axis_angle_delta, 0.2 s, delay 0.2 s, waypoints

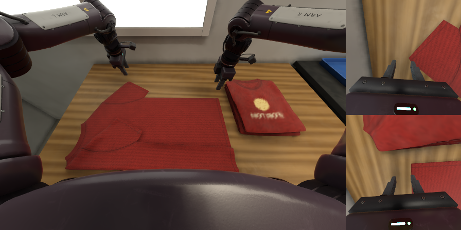R 578 -231 85, 7 0 -100, -100 0 -7, 40. L 691 265 86, 24 0 -97, -97 0 -24, 40. Base. Head 0 57. Camera 126 0 498, 53 0 -84, 0 -100 0

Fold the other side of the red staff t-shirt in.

right position: -4.6 -0.2 -2.3; rotation: 0.00 1.00 0.00 1.5
left position: -3.6 1.1 -2.4; rotation: 0.00 1.00 -0.01 8.5
base: 0.1 0.0 0.0
head: -0.7 -0.3
